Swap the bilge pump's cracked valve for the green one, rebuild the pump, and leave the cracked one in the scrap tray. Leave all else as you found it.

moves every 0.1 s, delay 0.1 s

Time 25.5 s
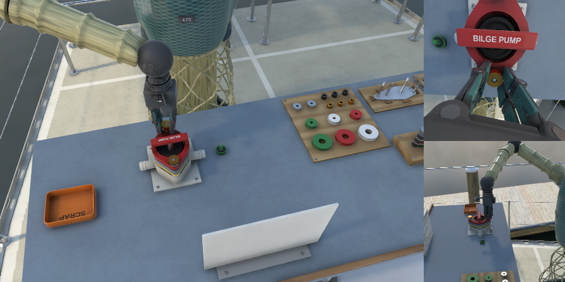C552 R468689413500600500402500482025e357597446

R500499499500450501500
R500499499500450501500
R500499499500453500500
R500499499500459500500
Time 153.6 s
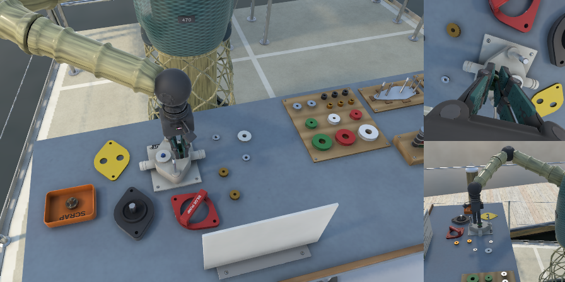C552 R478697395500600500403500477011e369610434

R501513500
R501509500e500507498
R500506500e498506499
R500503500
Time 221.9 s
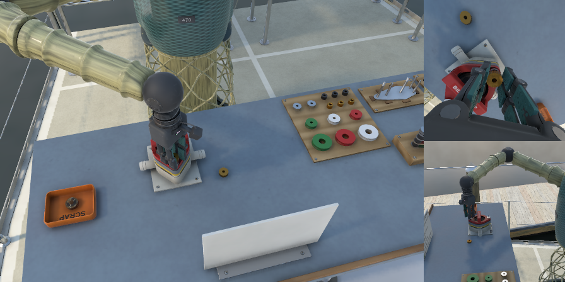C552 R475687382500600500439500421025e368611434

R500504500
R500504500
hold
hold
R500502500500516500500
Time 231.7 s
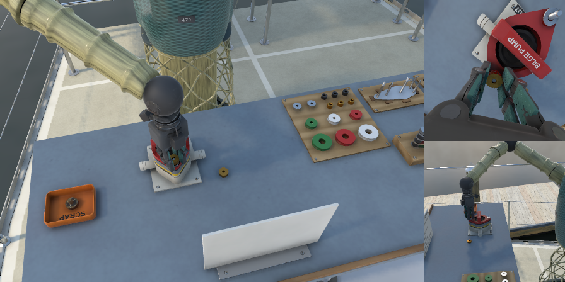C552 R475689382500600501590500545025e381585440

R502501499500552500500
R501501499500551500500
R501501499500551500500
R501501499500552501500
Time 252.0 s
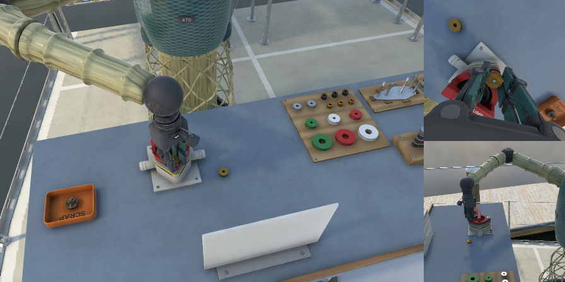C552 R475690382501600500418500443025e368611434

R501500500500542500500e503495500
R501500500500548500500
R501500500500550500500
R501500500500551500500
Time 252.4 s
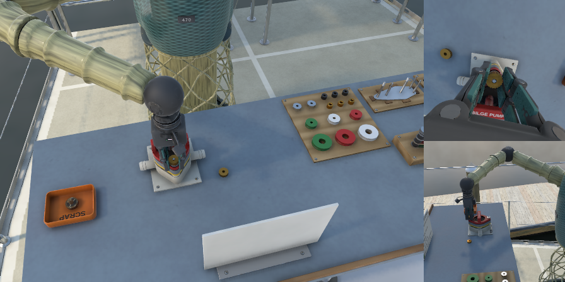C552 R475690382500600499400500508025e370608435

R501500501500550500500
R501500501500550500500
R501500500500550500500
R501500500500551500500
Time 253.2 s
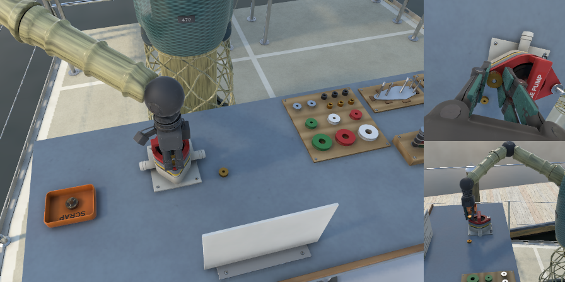C552 R475690382499600500505500600025e374597437

R502500500500551500500
R502500500500550500500e506489503
R502500500500550500500
R501500500500551500500
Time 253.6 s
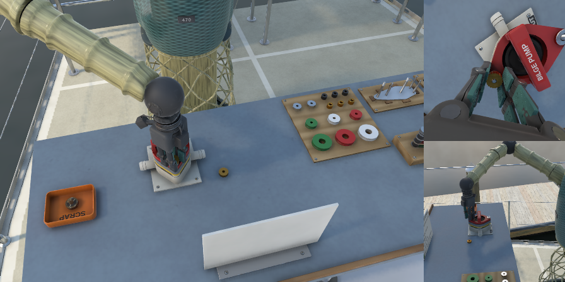C552 R475690382500600501573500568025e377591438

R501500500499551500500
R501500500499551500500
R501500500500550500500
R501500500500550500500
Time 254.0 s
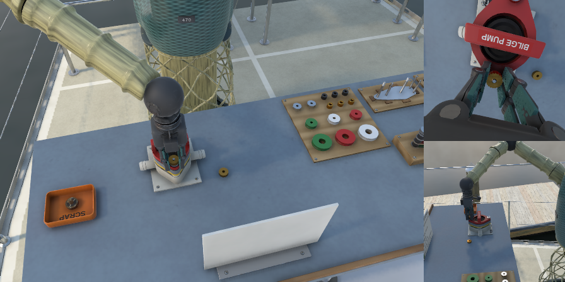C552 R475690382500600501600500498025e382584441

R501500500500551500500
R501500500500551500500
R501500500500551500500
R501501500500550501500
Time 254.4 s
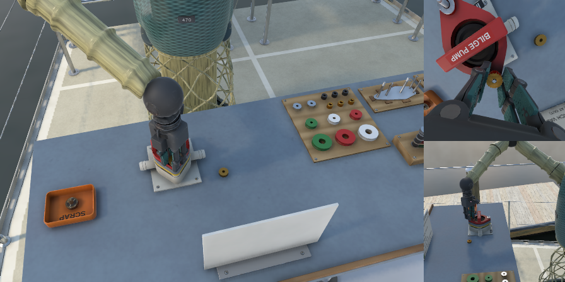C552 R475690382501600501571500429025e388576443

R501501500500545501500
R501500500500538500500
R501500500500523500500
hold
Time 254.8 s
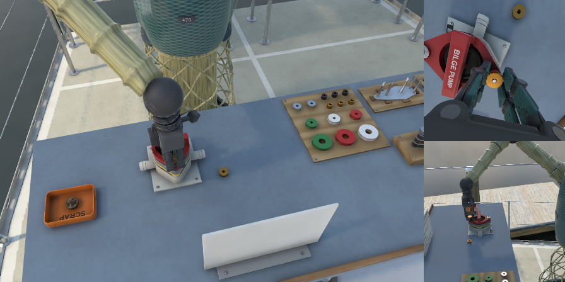C552 R475690382501600500527500404025e394570446

hold
R501500500500502500512
hold
hold
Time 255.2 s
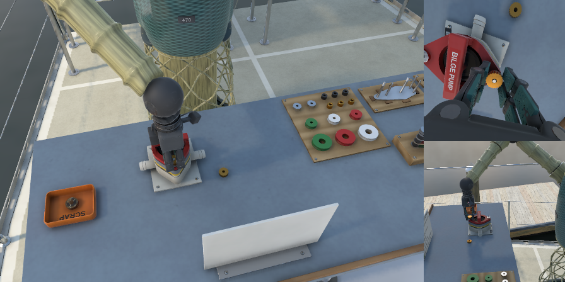C552 R475690382501600500525500403037e395569446

hold
hold
hold
R500498500
R500496501
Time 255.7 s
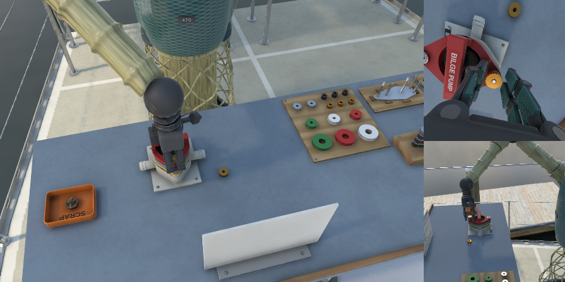C552 R475690382501600500524500403037e395569446

R500490501
R501485500500497500500
R503482500500486500500
R505483501500472500504
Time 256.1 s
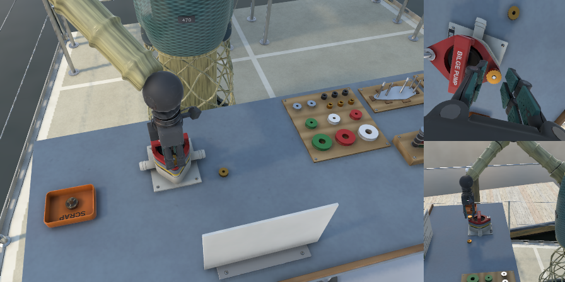C552 R476684382500600500533500406037e393568447

R512487503500460500500
R521491504500453500500
R529498505500450500500
R534505507500449500500
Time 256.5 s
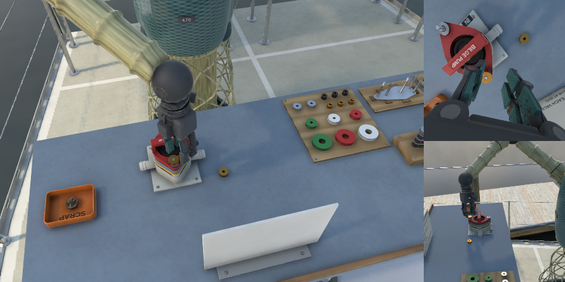C552 R484680383500600500585500447041e391574443

R537512508500448500500
R538518508500448500500
R536524508500448500500
R532528506500449499500
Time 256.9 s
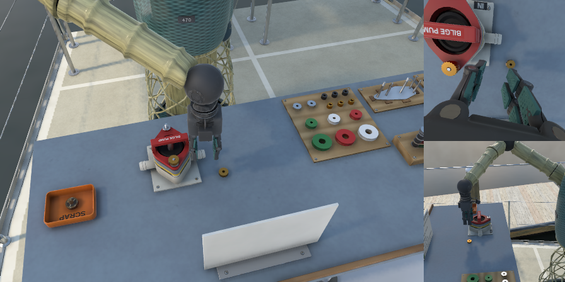C552 R500687387499600500597501524041e399586435

R525530505500452499500
R518530504500457500500
R511525503500466500500
R505519502500476499500
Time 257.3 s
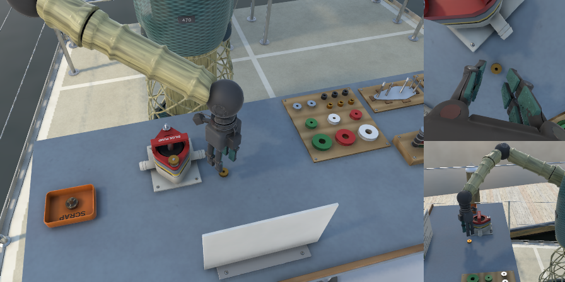C552 R509700388499600501564500577041e404598428

R501511501500486499500
R500505500500494500500
R501501500500498500500
hold
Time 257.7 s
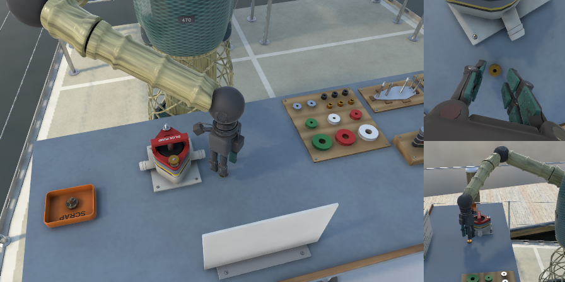C552 R509703388500600501552500585041e404601427

hold
hold
R500500500
hold
R500502500
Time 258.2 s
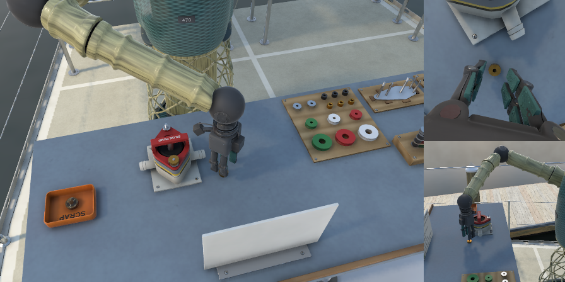C552 R509703388500600501552500585041e404601427

R500504500
R500509501
R500514501
R500517500499500500500
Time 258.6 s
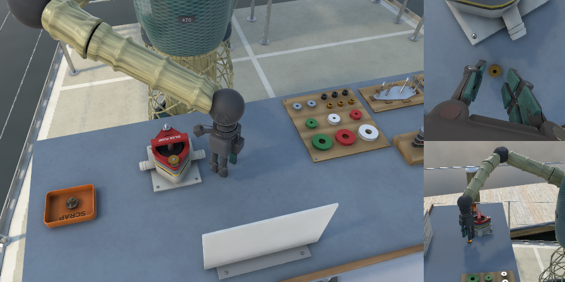C552 R509706388500600501552500585041e405603426

R500517499
R500514500
R500510500
R500507500
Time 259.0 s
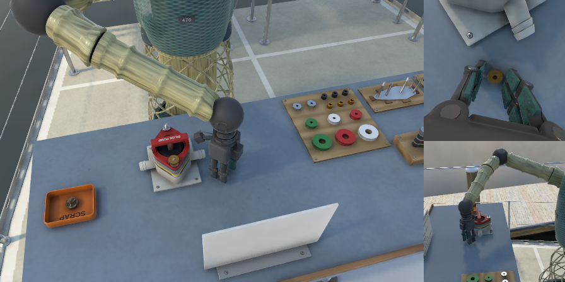C552 R509713388500600500552500585041e406606425

R500504500
hold
hold
R500500501500500500460
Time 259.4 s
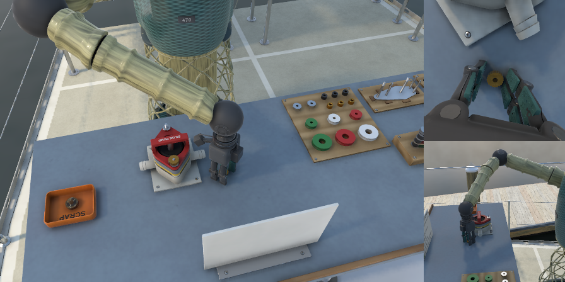C552 R509714388500600500552500585041e406607425

hold
hold
hold
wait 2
R500497500
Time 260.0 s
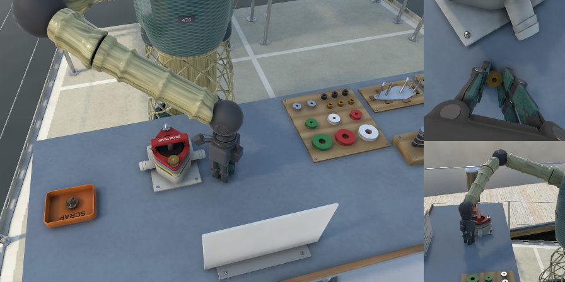C552 R509714388500600500552500585025e406607425

R500494500500499500500
R500487500500493500500
R499480501500485500500
R496469503500473500500
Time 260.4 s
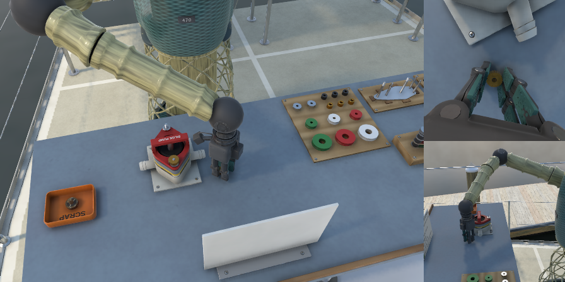C552 R509709388500600500542500591025e404605426

R492460505500463500500
R486455509501456500500
R481455512501451500500
R475459514500448500500
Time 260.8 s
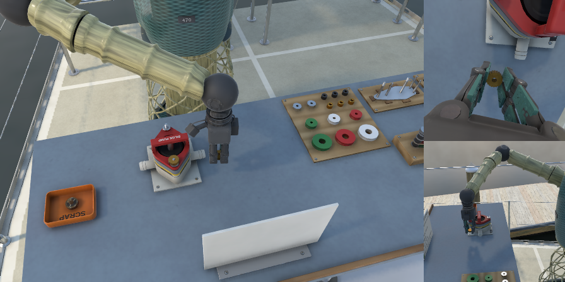C552 R503691392501600500479500598025e393600430

R471464517500448501500
R468469519501448501500
R467474520501448501500
R466479520501447501500
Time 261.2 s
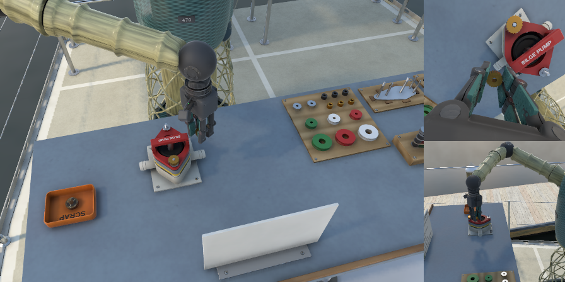C552 R490676400501600499415501553025e376599436

R466484520501448501500
R469489519501448501500
R471493518500447501500
R474498515500448501500
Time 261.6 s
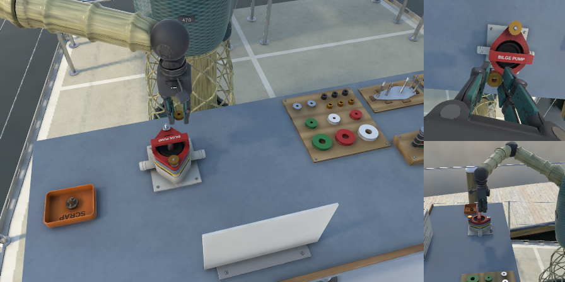C552 R476671408500600499403500477025e360602442

R478502513501448501500
R484506510501452501500e482518504
R491508506501459500500
R496507503500469500500
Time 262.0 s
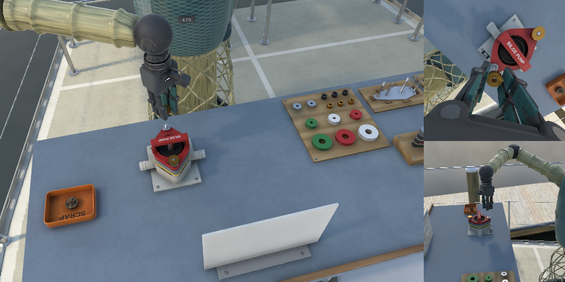C552 R468673413500600500442500419025e352609444

R499504501500482500500
R500501501500492501500
hold
R501500500
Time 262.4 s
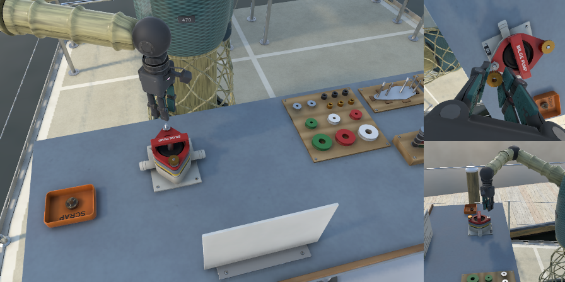C552 R468674413500600500457500410025e352610444

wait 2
R500501500
R500504500
R501509500500500499500
R501514500
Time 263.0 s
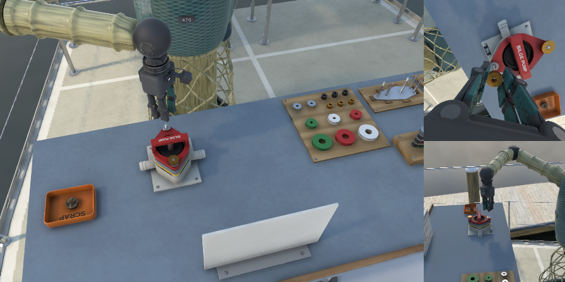C552 R468676413500600500457500410025e352611443

R501517500
R501519500
R501517501
R500514501
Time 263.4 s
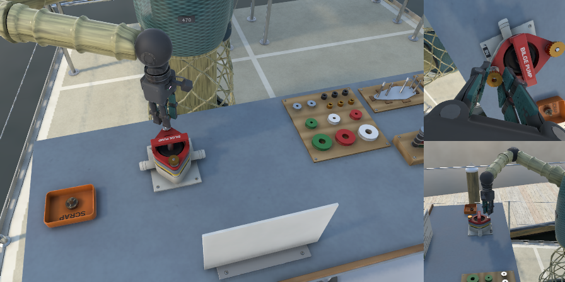C552 R468683413500600500457500410025e352615442

R500509500
R500504500
R501502500
hold
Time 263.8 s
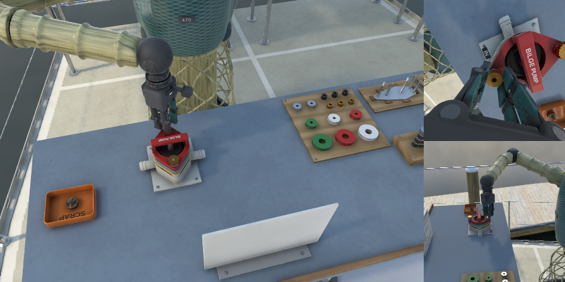C552 R468687413500600500457500410025e352616442

hold
R501501500
R501503500
R501504500
R501504500
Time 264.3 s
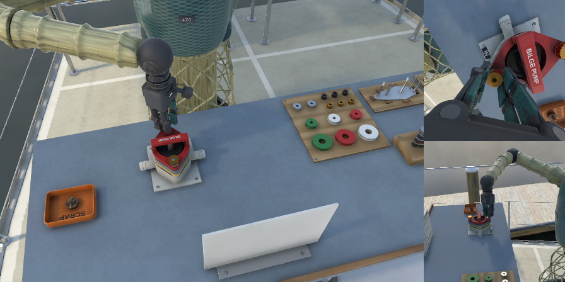C552 R468688413500600500457500410025e352616442

hold
hold
R501503500500515500500e500503499
R501503500500532500500
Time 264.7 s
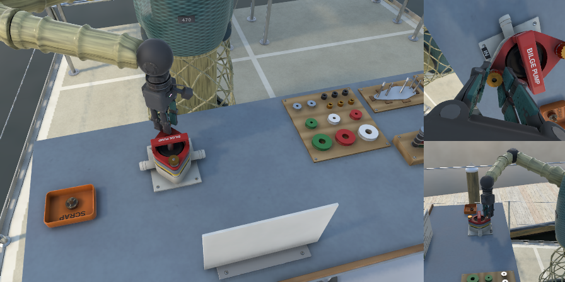C552 R468688413500600500449500414025e352617442

R501503500500542499500
R501503500500548500500
R501503500500551500500e501494501
R502503500499550500500
